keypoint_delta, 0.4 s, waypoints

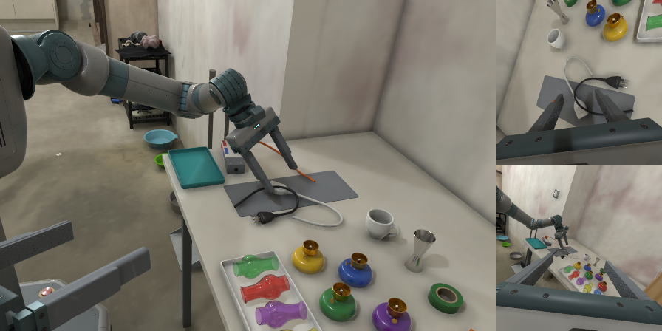R -146 342 365, 59 16 79, 80 -24 -54, 128. L 125 569 897, 56 83 -8, -66 38 -65, 78. Camera 648, 4 52 85, 100 -8 0

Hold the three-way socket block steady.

R500500500499500500499500500 L510493475434523564455529542
